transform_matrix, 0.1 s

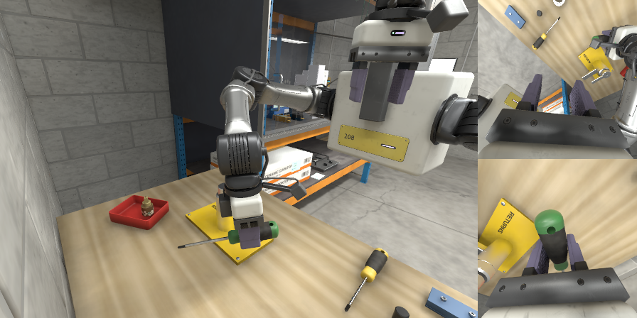R 581 48 122, -9 9 -99, 47 88 3, 33. L 402 144 396, 0 -2 -100, 71 -71 1, 50. Base. Camera 804 343 426, -52 -78 -36, -84 55 2
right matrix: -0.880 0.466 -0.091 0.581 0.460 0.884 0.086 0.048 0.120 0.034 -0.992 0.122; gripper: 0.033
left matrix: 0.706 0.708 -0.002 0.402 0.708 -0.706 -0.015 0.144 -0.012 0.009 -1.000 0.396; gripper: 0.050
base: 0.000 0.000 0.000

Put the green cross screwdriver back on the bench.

right matrix: -0.897 0.442 -0.009 0.584 0.442 0.897 0.001 0.059 0.008 -0.003 -1.000 0.063; gripper: 0.000
left matrix: 0.706 0.708 -0.002 0.401 0.708 -0.706 -0.015 0.144 -0.012 0.009 -1.000 0.396
